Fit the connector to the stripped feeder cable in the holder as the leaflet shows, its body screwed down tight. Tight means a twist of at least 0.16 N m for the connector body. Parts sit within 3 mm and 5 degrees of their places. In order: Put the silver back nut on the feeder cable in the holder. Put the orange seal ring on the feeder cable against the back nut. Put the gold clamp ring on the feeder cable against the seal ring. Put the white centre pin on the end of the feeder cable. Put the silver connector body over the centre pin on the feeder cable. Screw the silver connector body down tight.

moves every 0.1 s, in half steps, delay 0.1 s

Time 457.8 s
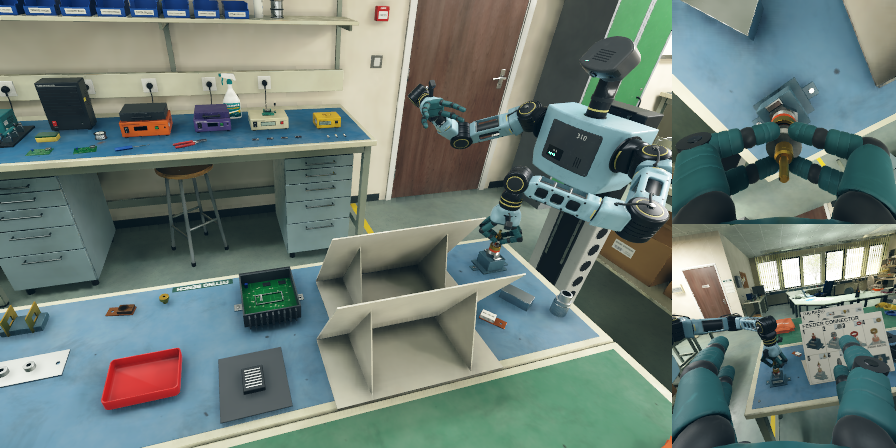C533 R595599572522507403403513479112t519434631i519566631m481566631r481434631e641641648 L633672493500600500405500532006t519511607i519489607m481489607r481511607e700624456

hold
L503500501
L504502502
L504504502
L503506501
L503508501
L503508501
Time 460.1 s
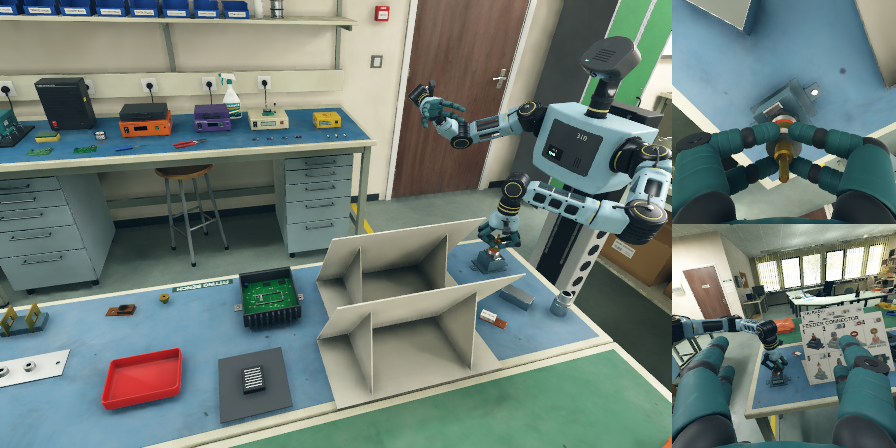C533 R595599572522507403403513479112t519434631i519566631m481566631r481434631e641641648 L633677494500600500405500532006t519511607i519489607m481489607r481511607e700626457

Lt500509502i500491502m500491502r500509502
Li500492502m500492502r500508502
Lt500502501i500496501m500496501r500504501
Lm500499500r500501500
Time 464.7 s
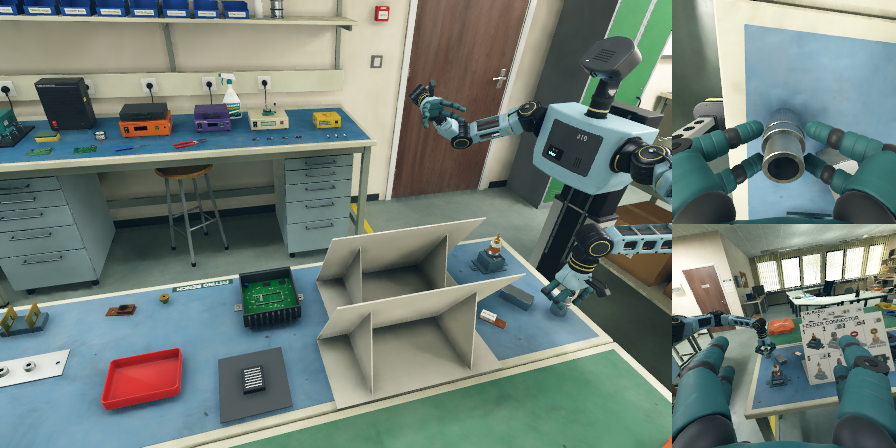C533 R595599572522507403403513479112t519434631i519566631m481566631r481434631e641640648 L666690444500600500407500463035t519526610i519474610m481475610r481525610e741620443

hold
hold
hold
hold
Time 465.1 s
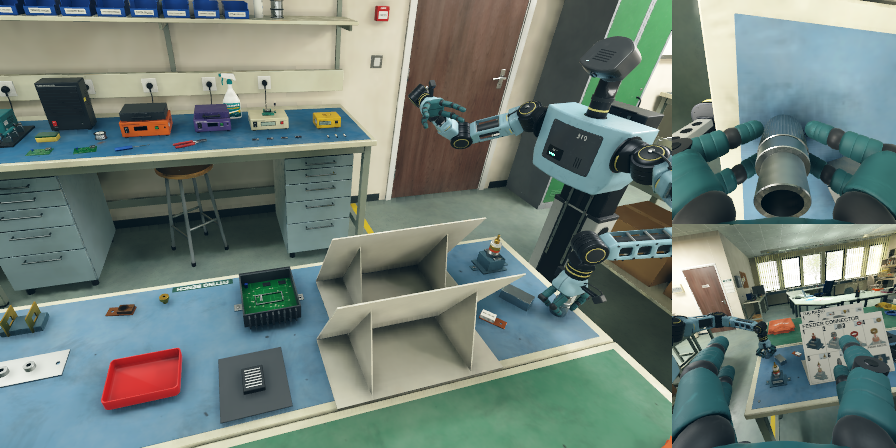C533 R595599572522507403403513479112t519434631i519566631m481566631r481434631e641640648 L666694444500600500407500463035t519526610i519474610m481475610r481525610e741621444

hold
Lt500496499i500504499m500504499r500496499
hold
Lm500504499r500496499
Li500501499m500501499r500499499
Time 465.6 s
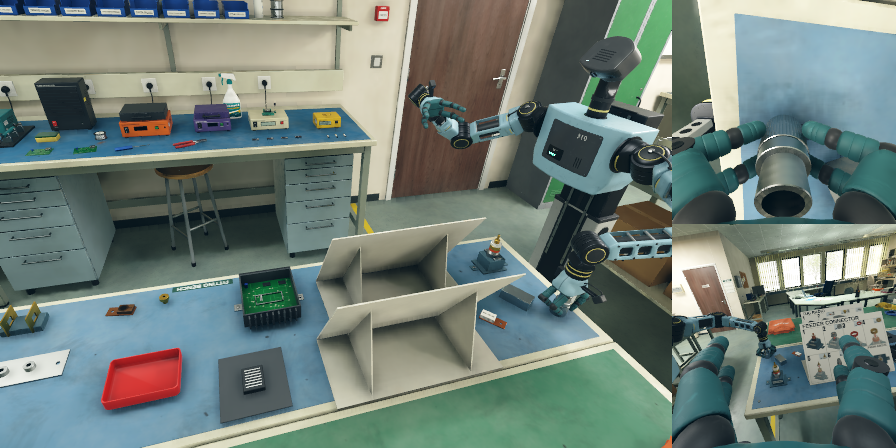C533 R595599572522507403403513479112t519434631i519566631m481566631r481434631e641640648 L666694444500600500407500463029t519523609i519477609m481477609r481523609e741621444

Lt500496498i500506497m500506497r500494497
Lt500491495i500513492m500512493r500488493
Lt500492495
Lt500496497i500508495m500506497r500494497
Lt500496497
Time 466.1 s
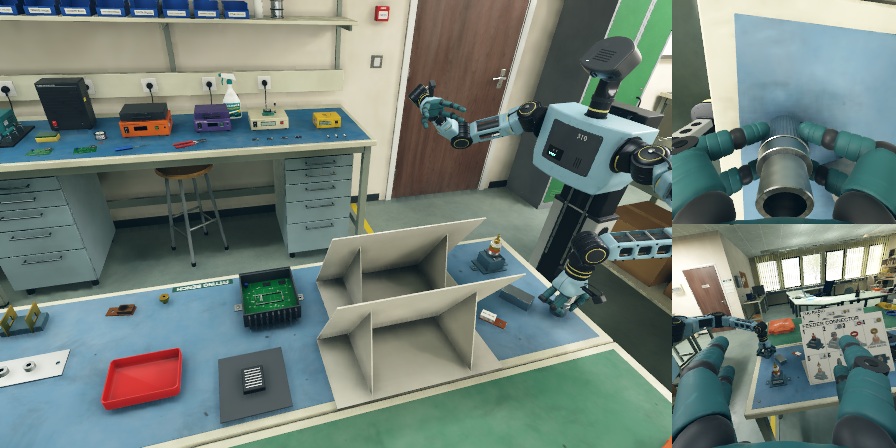C533 R595599571522507403403513479112t519434631i519566631m481566631r481434631e641640648 L666695444500600500407500463023t519519608i519480608m481483607r481517607e741622444

Lt500495497i500509495m500506497r500494497
Lt500495497i500508495m500505497r500495497
Lt500496498i500508496
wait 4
L502496503i500507496m500504498r500496498
hold
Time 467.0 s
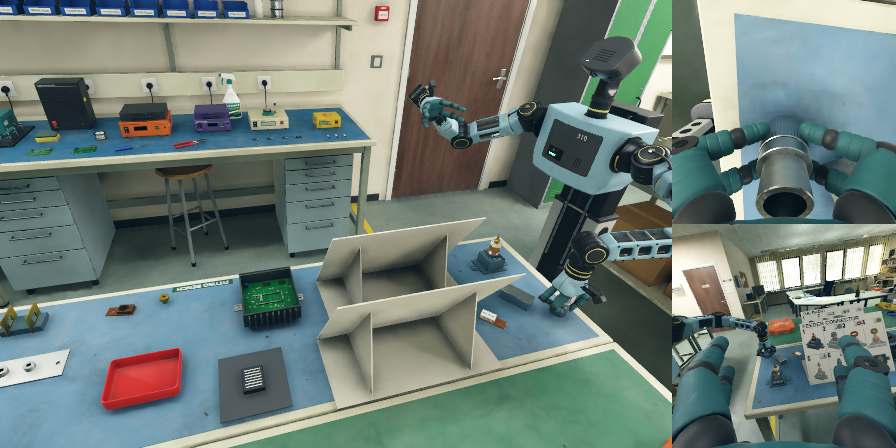C533 R595599571522507403403513479112t519434631i519566631m481566631r481434631e641640648 L666694444500600500407500463023t519520608i519480608m481482607r481518607e741621444

hold
L503496501
hold
hold
L500474504
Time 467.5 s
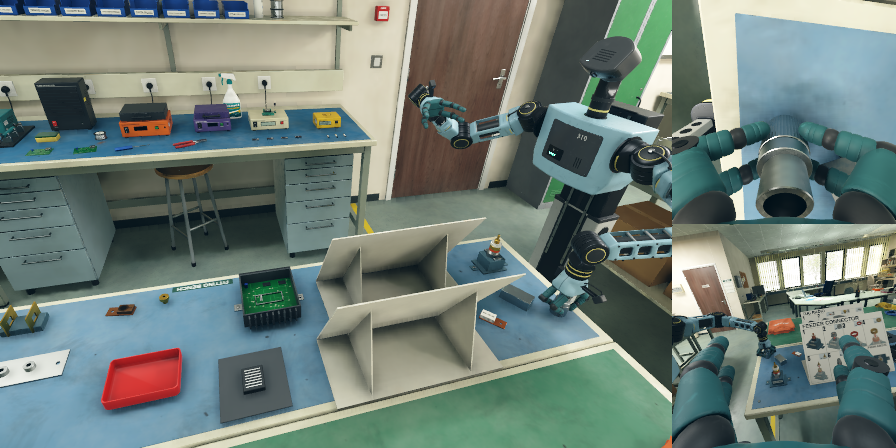C533 R595599571522507403403513479112t519434631i519566631m481566631r481434631e641640648 L666694444500600500407500463023t519520608i519480608m481482607r481518607e741621444

L494450510499496503500
L478420534498476508500e498480497
L463404560495452515500m500505497r500495497e491478496
L448402583494426522500i500508495m500506496r500494496e476488498
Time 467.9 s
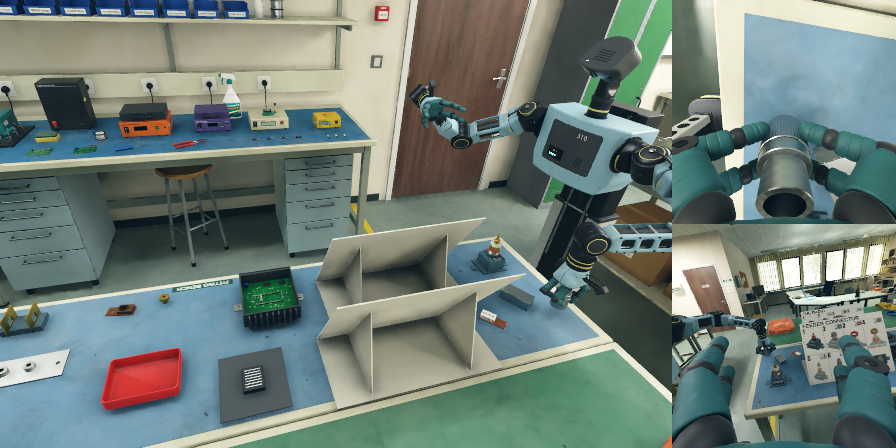C533 R595599571522507403403513479112t519434631i519566631m481566631r481434631e641641648 L664687446497600499410497457023t519520608i519480608m481482607r481518607e741620443

L443414593496408525500t500495497i500510494m500507495r500493495
L441428594503398526500t500494497r500492495
L442438591508392523500
L442444591512390514500r500493496
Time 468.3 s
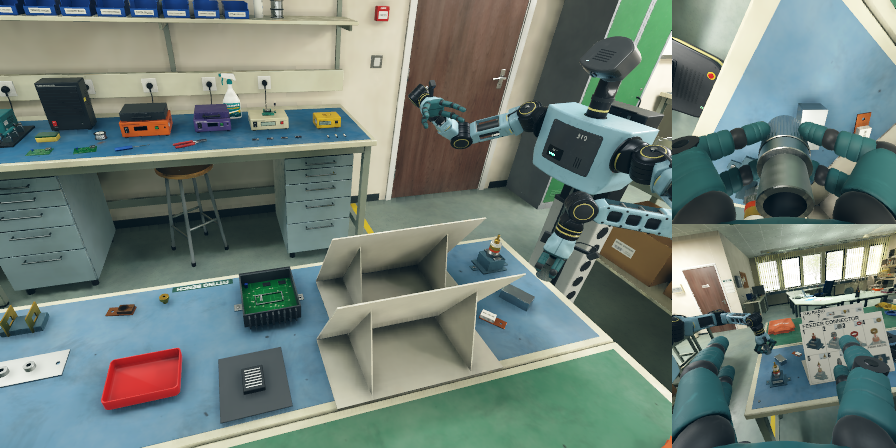C533 R595599572522507403403513479112t519434631i519566631m481566631r481434631e641641648 L653672462485599492448486416023t519520608i519481608m481483607r481517607e735619443

L443450593518390503500
L442452596520390495500
L441454598521390488500
L437456603519392485500e368504551
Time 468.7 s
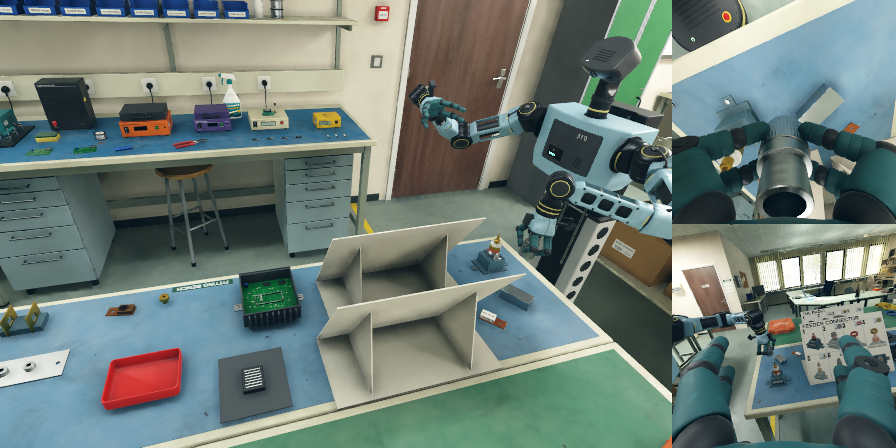C533 R595599571522507403403513479112t519434631i519566631m481566631r481434631e641640648 L645666475488599494498493400023t519519608i519481608m481483607r481517607e723622446

L436462606516400484500
L446478591511420487500
L462496570507444492500
L478518542502468496500
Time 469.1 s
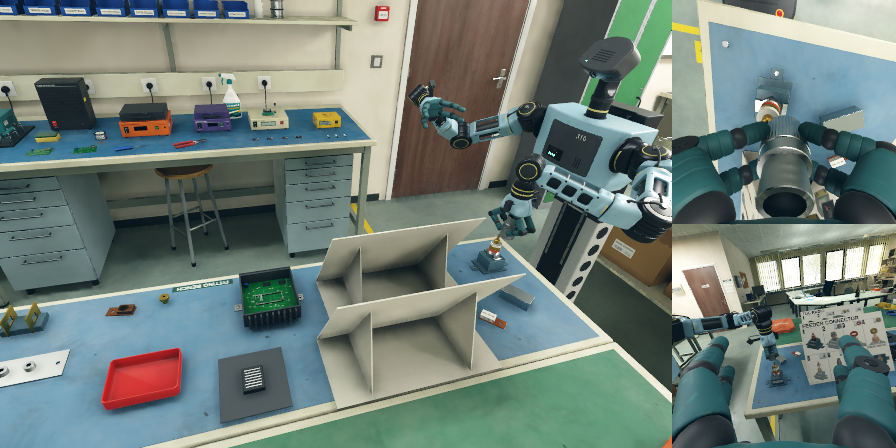C533 R595599572522507403403513479112t519434631i519566631m481566631r481434631e641641648 L634661491500600499550499414023t519519608i519481608m481483607r481517607e700623456

L490534519502484499500
L499540505
L503538501t500495497i500509494m500506497r500494497
L503526501
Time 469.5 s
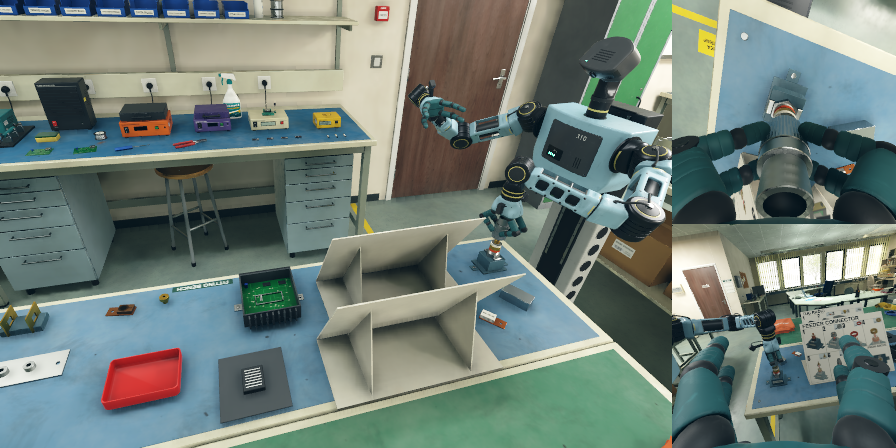C533 R595599572522507403403513479112t519434631i519566631m481566631r481434631e641641648 L633666494501600499556499417023t519519608i519481608m481483607r481517607e698625457

L503514501
hold
hold
hold
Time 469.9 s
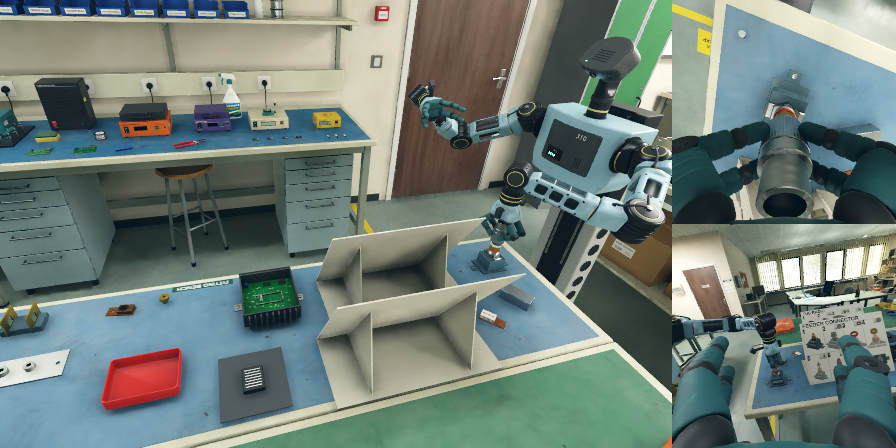C533 R595599572522507403403513479112t519434631i519566631m481566631r481434631e641641648 L633669494501600500556499417023t519520608i519481608m481483607r481517607e699626457

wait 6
L503498498
hold
hold
hold
hold
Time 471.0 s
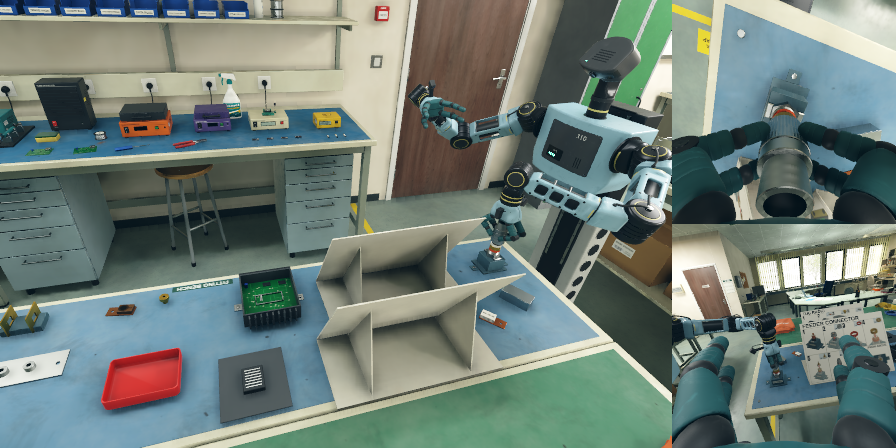C533 R595599572522507403403513479112t519434631i519566631m481566631r481434631e641641648 L633669494500600500556499417023t519520608i519481608m481483607r481517607e699626457

L504500500
L504502500501500502500
hold
L502504499
L502504499
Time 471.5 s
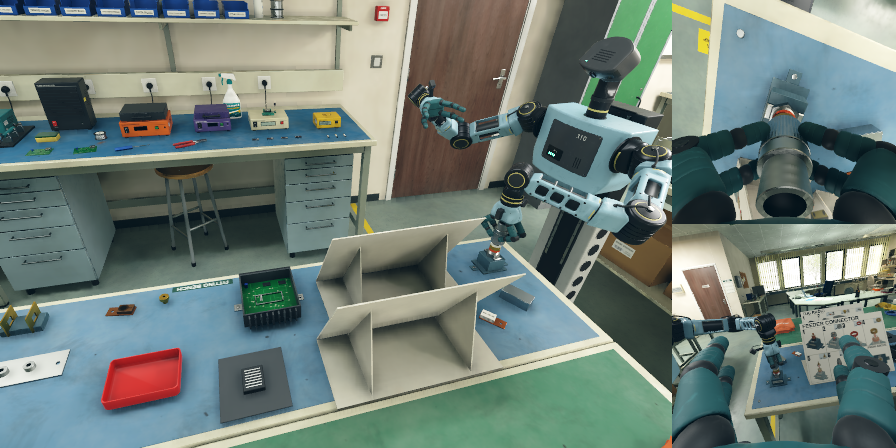C533 R595599572522507403403513479112t519434631i519566631m481566631r481434631e641641648 L633670494500600500556500417023t519520608i519481608m481483607r481517607e700626457

L502506499
L503508501
L503510501
L503512501
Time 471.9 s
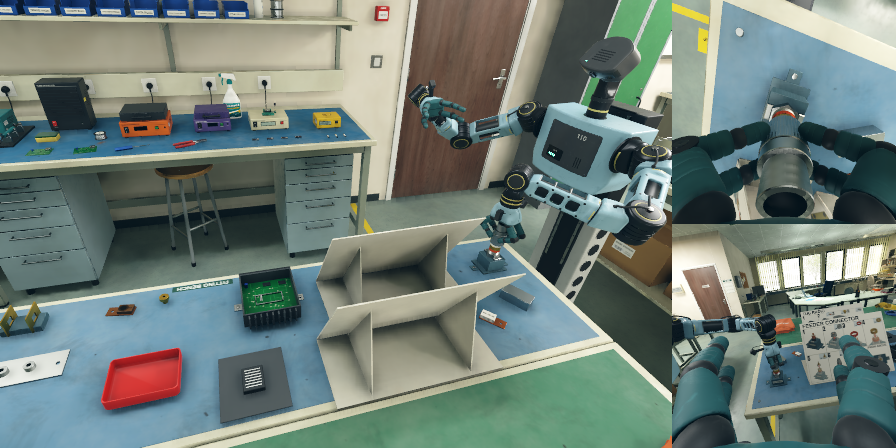C533 R595599572522507403403513479112t519434631i519566631m481566631r481434631e641641648 L633671494500600500556500417023t519520608i519481608m481483607r481517607e700627457

L502516499
L502498499
hold
hold
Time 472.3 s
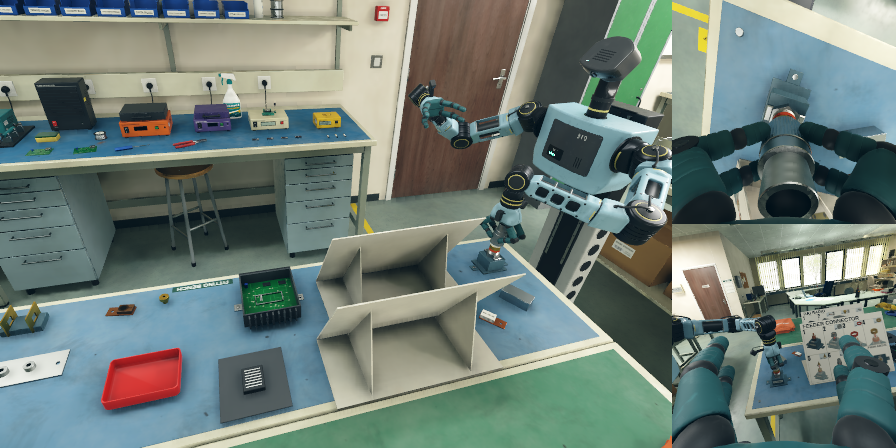C533 R595599572522507403403513479112t519434631i519566631m481566631r481434631e640641648 L633671494499600500556500417023t519520608i519481607m481483606r481518607e700627457

hold
hold
hold
L502492499t500494497i500510494r500493496
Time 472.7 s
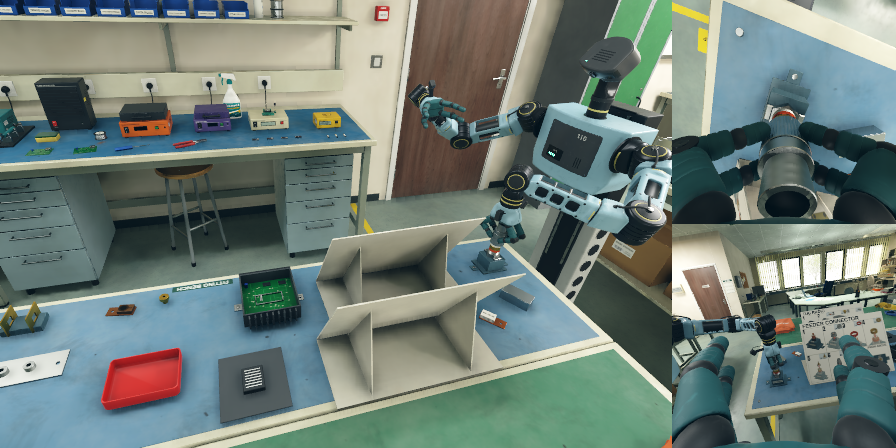C533 R595599572522507403403513479112t519434631i519566631m481566631r481434631e641641648 L633671494500600500556500417023t519520608i519481607m481483606r481518607e700627457

L503486498
hold
hold
hold
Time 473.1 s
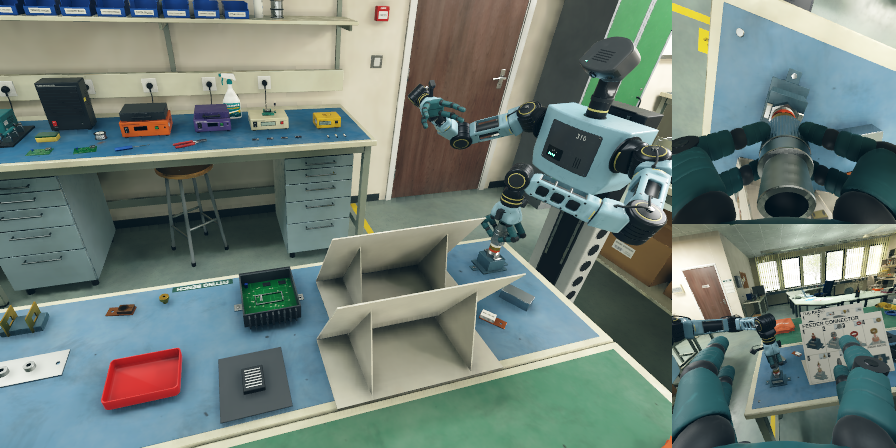C533 R595599572522507403403513479112t519434631i519566631m481566631r481434631e641641648 L633670493500600500556500417023t519520608i519481607m481483607r481517607e700627457

hold
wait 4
L501498502
L499500503
L501502502
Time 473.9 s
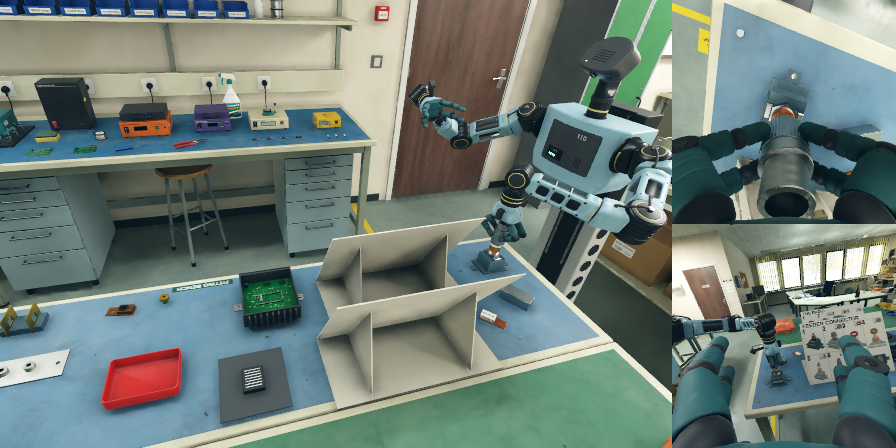C533 R595599572522507403403513479112t519434631i519566631m481566631r481434631e641641648 L633670493500600500556500417023t519520608i519481607m481483607r481517607e700626457

L501502502
L503504501
L503506501
L503508501
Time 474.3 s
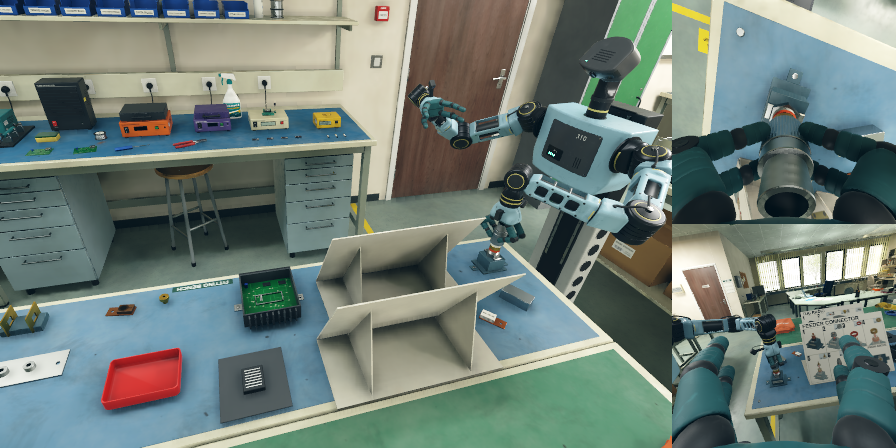C533 R595599572522507403403513479112t519434631i519566631m481566631r481434631e641641648 L633671494500600500556500417023t519520608i519481607m481483607r481517607e700627457

L502510499
L502514499
L502518499
L502498499
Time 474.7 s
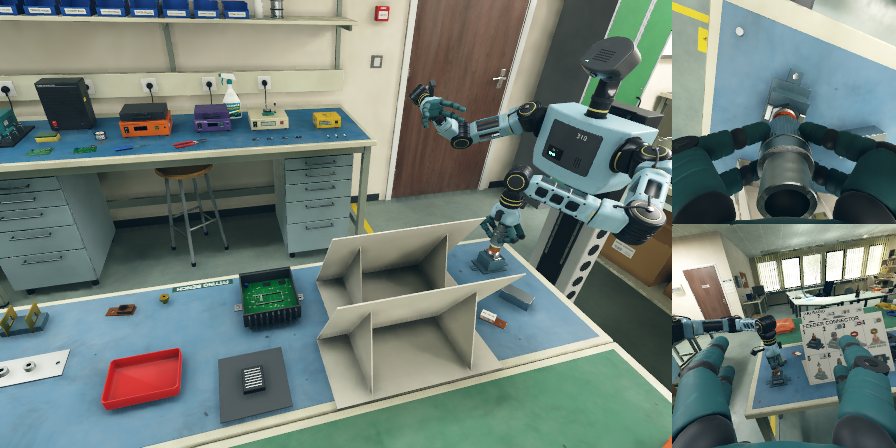C533 R595599572522507403403513479112t519434631i519566631m481566631r481434631e641641648 L633672494499600500556500417023t519520608i519481607m481483606r481517606e700627457

hold
hold
L502496499
hold
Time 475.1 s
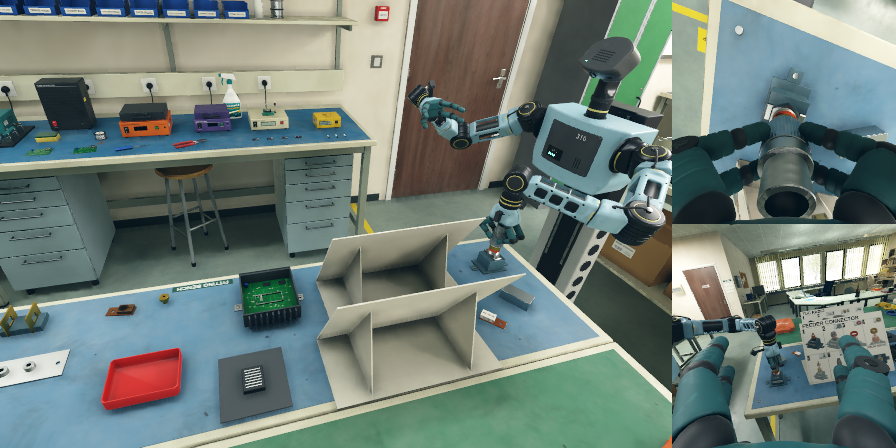C533 R595599572522507403403513479112t519434631i519566631m481566631r481434631e640641647 L633672494500600500556500417023t519520608i519481607m481483606r481517607e700627457

hold
L505490501
L504488500
L504488500
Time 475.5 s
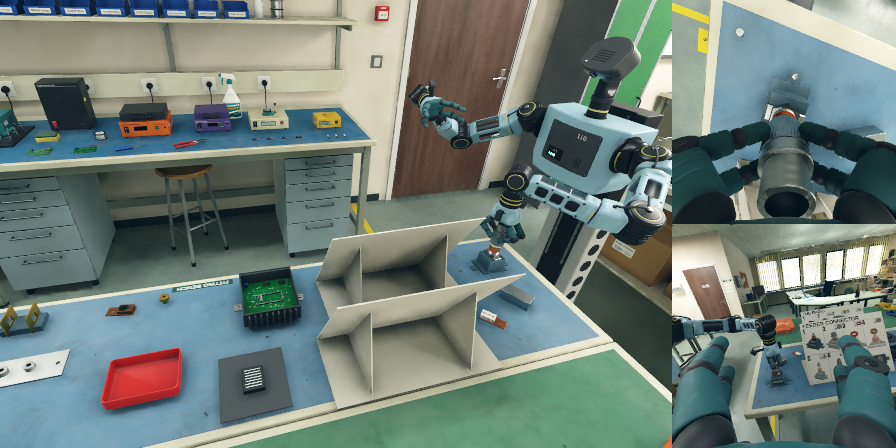C533 R595599572522507403403513479112t519434631i519566631m481566631r481434631e641641648 L633671494500600500556500417023t519520608i519481607m481483606r481517607e700627457

hold
Li500509494m500505498
hold
hold
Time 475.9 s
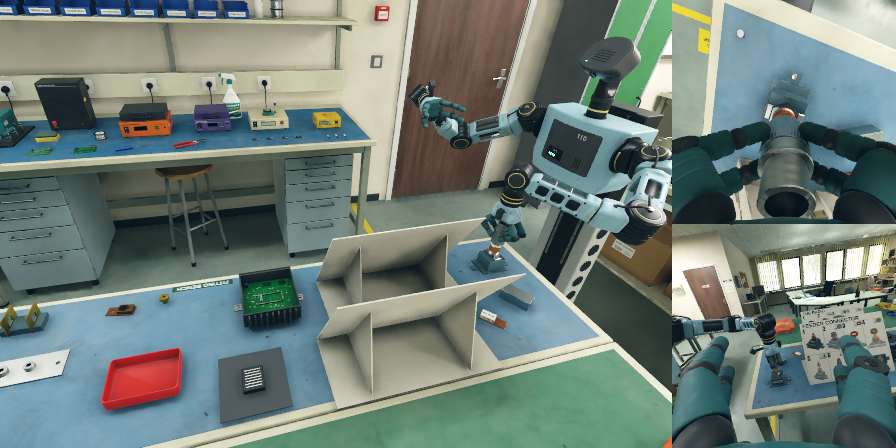C533 R595599572522507403403513479112t519434631i519566631m481566631r481434631e641641648 L633670494500600500556500417023t519520608i519481607m481483607r481517607e700627457

hold
L502498499
L502500499
L502502499
L502504499
L502504499
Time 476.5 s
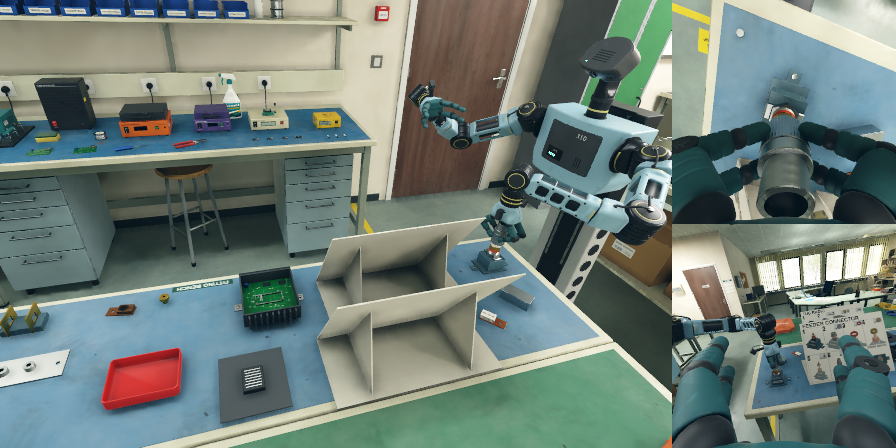C533 R595599572522507403403513479112t519434631i519566631m481566631r481434631e641641648 L633670494500600500556500417023t519520608i519481608m481483607r481517607e700627457

L503506501
L503506501
L503510501
L502514499
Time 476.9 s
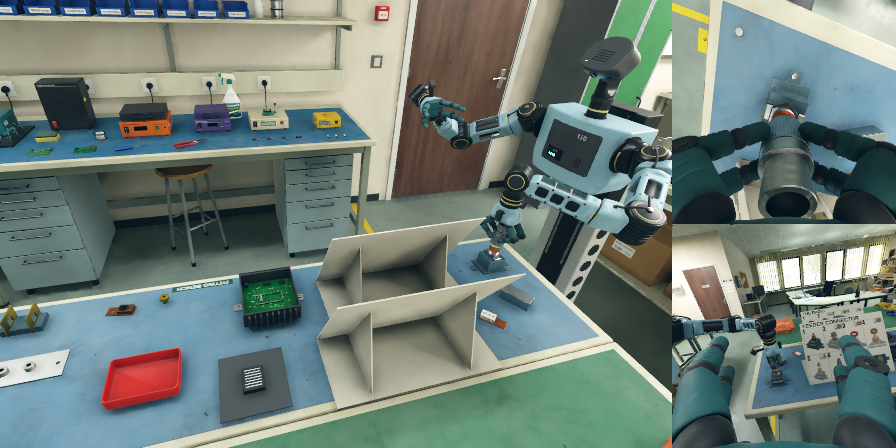C533 R595599572522507403403513479112t519434631i519566631m481566631r481434631e641641648 L633671494500600500556500417023t519520608i519481607m481483607r481517607e700627457

L502516499
L502496499
hold
hold
